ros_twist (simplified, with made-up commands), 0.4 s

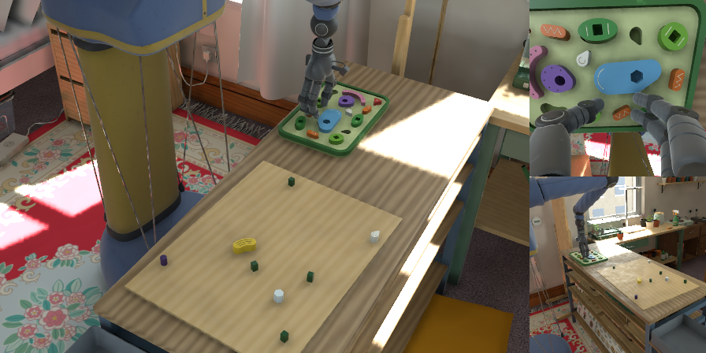R 526 153 49, 0 0 -100, 3 -100 0, 45, tips 0 -34 177, 15 34 178, -15 33 178. Base. Camera 1455 -1329 1185, -47 62 -63, 79 61 1

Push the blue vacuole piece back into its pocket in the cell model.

twist: {linear: {x: 0.004, y: -0.013, z: 0.039}, angular: {x: 0.00, y: 0.00, z: -0.03}}
gripper: {position: 0.035}
thumb: {thumb_x: 0.000, thumb_y: 0.013, thumb_z: 0.002}
index: {index_x: 0.000, index_y: -0.013, index_z: 0.002}
middle: {middle_x: 0.000, middle_y: -0.011, middle_z: 0.000}
cmd_vel: {linear: {x: 0.000, y: 0.000}, angular: {z: 0.000}}
